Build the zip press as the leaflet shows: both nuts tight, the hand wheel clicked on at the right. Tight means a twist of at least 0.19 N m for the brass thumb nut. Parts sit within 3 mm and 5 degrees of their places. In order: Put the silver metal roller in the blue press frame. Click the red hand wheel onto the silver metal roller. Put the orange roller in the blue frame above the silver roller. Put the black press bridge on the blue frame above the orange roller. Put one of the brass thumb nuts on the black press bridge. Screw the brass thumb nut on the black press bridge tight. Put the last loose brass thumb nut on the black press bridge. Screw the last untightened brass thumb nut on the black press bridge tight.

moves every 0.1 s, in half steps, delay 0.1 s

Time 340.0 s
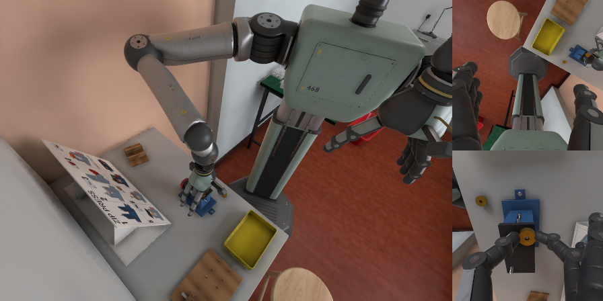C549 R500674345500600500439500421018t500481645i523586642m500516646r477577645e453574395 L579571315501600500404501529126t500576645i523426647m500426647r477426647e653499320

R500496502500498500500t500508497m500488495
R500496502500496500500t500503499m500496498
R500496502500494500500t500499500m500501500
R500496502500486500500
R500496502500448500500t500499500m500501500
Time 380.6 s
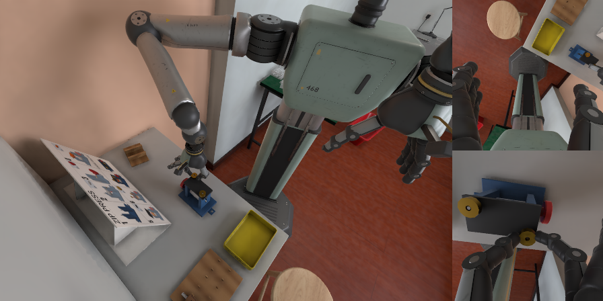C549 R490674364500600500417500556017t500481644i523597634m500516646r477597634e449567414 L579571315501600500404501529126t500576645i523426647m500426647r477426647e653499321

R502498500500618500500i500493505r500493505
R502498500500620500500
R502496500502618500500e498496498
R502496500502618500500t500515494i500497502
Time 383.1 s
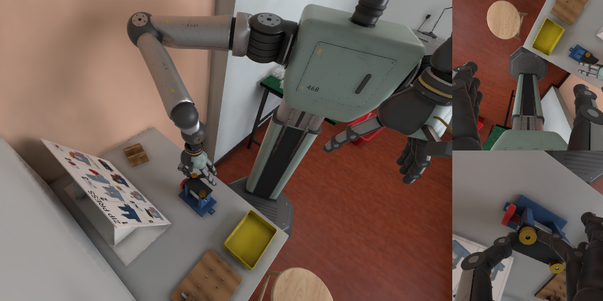C549 R490674363501600500600499491023t500479645i523578645m500520647r477582645e450568416 L579571315501600500404501529126t500576645i523426647m500426647r477426647e653499321

R502498504498394502500t500497500i500514492m500503500r500518488
R502498502500394500500i500512492m500501500r500515489
R502498502500396500500i500510493
R504498500498396500500i500508494r500505496
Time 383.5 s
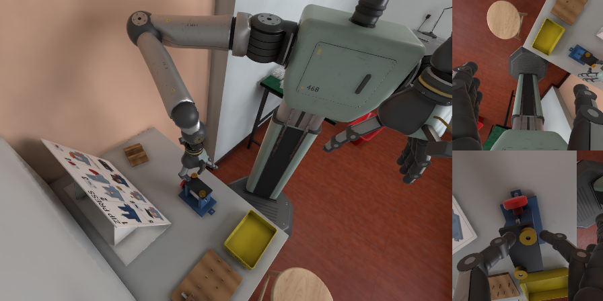C549 R490674364501600500568499573032t500474645i523593636m500524647r477593637e450567415 L579571315501600500404501529126t500576645i523426647m500426647r477426647e653499321

R504498500498394500500i500506495
R502498502498394500500i500504497e500494494
R502498502498394500500r500504497
R502498500498394500500r500504497
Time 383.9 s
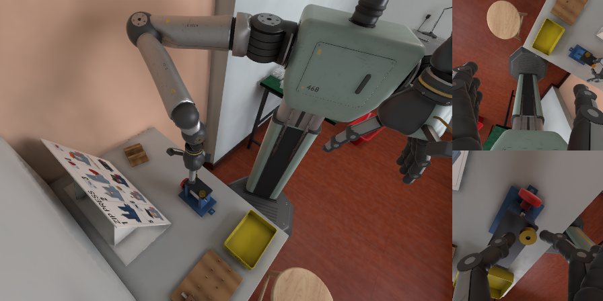C549 R490674364501600501496499600032t500474645i523602630m500524647r477595636e450567415 L579571315501600500404501529126t500576645i523426647m500426647r477426647e653499321

R502498502500394500500r500504497
R502498502498392500500r500504496
R502498502498400500500r500504496
R502498502498440502500
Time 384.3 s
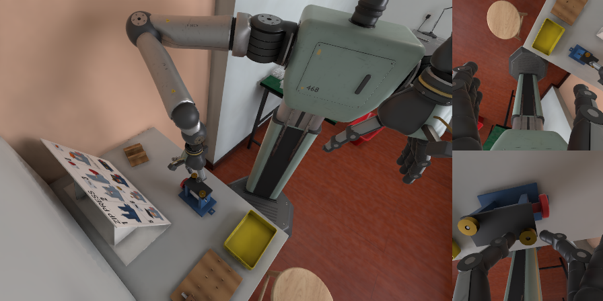C549 R490674363500600501425500566032t500474645i523603629m500524647r477598633e450567415 L579571315501600500404501529126t500576645i523426647m500426647r477426647e653499321

R502498502500478502500r500502498
R502498502500496500500
hold
Rr500503498
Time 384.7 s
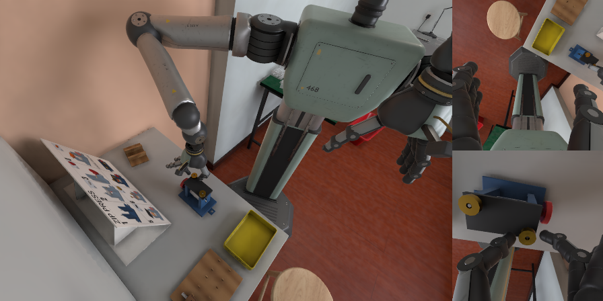C549 R490674364500600501409500542032t500474645i523603629m500524647r477597634e450567415 L579571315501600500404501529126t500576645i523426647m500426647r477426647e653499321

Rt500501500m500498500r500506494
R502498500500502500500t500505500m500495500
R504500500m500495500
R504500502500502500500m500495500
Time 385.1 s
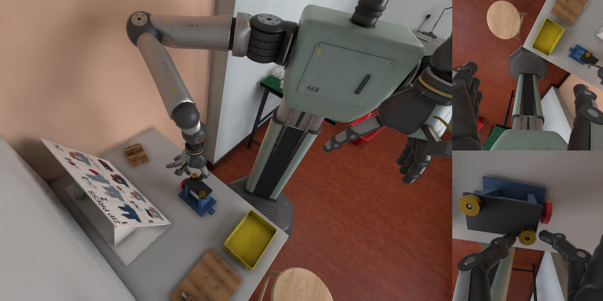C549 R490674364500600500410500543030t500475645i523603629m500523647r477600631e450567415 L579571315501600500404501529126t500576645i523426647m500426647r477426647e653499321

Rt500505500m500495500
R502498502500504500500t500502500m500498500r500501500
R502498502500510500500t500505499i500499501m500491497r500500501
R502498502500546500500t500510496i500496503m500481492r500497503e500494496
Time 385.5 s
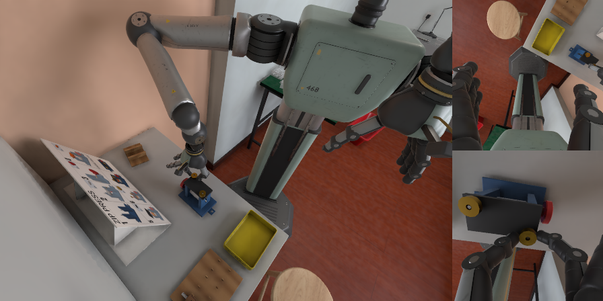C549 R490674364500600500411500545021t500480645i523603629m500519647r477603628e450567415 L579571315501600500404501529126t500576645i523426647m500426647r477426647e653499321

R502498500500584500500t500515494i500493506m500475489r500494505
R502498500502602500500t500514494i500494505m500478490r500494505
R504498500502606500500t500514494i500494505m500477490r500494505
R504498500500606502500t500514495i500494505m500478491r500494505
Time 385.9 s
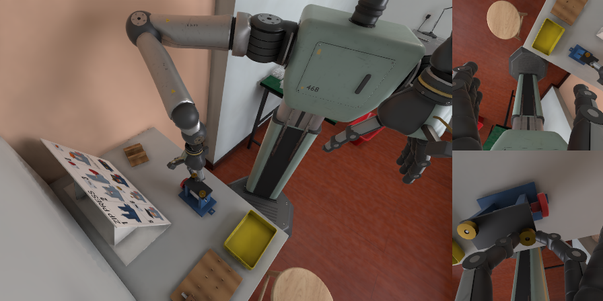C549 R490674364501600501445500584017t500481644i523597634m500517646r477598633e450567415 L579571315501600500404501529126t500576645i523426647m500426647r477426647e653499321

R502498500500606502500i500493505r500494505
R502498502500604500500t500513495r500493505
R502498502502604500500r500495503e500498496
R502498502502606500500i500497502m500479491
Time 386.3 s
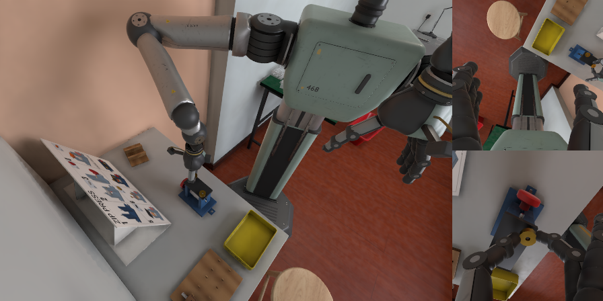C549 R490674364500600500522500598017t500482644i523590639m500517646r477592638e450568415 L579571315501600500404501529126t500576645i523426647m500426647r477426647e653499321

R502498500500606500500t500512495i500497502r500497502
R502498502500606500500t500512496r500495503
R502498502500606500500m500480492
R502498500502606500500r500498501
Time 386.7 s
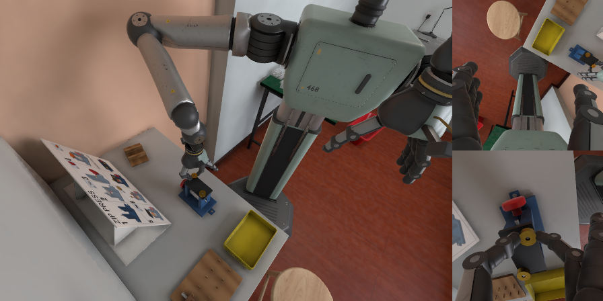C549 R490674364501600500585500552017t500482644i523587641m500517646r477587641e450568416 L579571315501600500404501529126t500576645i523426647m500426647r477426647e653499321

R502498500502606500500r500499501e500496492
R502498500500606500500t500511496m500481492r500499501
R502498500500598500500r500499500
R502498502500560500500m500482493r500503498
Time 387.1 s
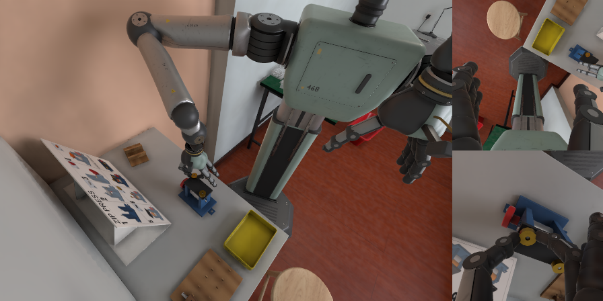C549 R490674364500600500597500475017t500482644i523587642m500517646r477585643e450568415 L579571315501600500404501529126t500576645i523426647m500426647r477426647e653499321

R502498500500522500500r500503498
R502498500r500499500
Rr500498501
Rt500508497m500487495r500499500
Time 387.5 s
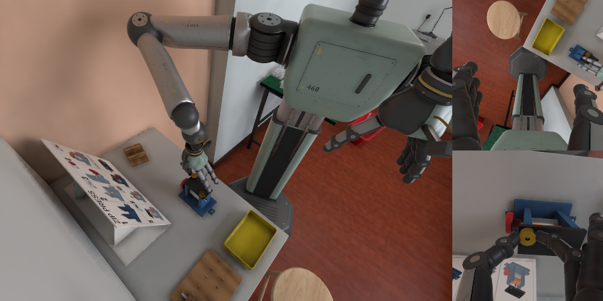C549 R490674364500600500586499450018t500482644i523587642m500517646r477584642e450568416 L579571315501600500404501529126t500576645i523426647m500426647r477426647e653499321

R502498500500498500500t500503499m500495498r500502499
R502498500500496500500t500499500m500501500
hold
R502498502500490500500t500499500
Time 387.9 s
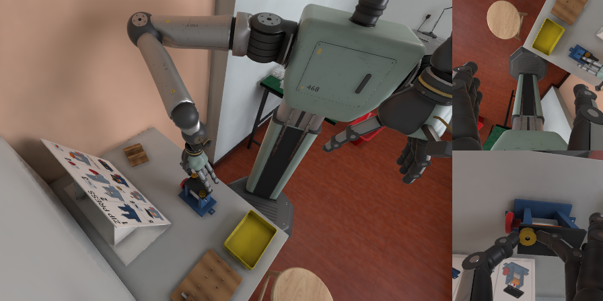C549 R490674364501600500587499451020t500480645i523587642m500518647r477586642e450568416 L579571315501600500404501529126t500576645i523426647m500426647r477426647e653499321

R502498502500448500500t500499500m500501500
R502498502498406502500t500497500m500503500
R504498502498386502500t500494500i500505496m500506500r500506497
R504500502500384500500t500494500i500508494m500506499r500511493e498496492
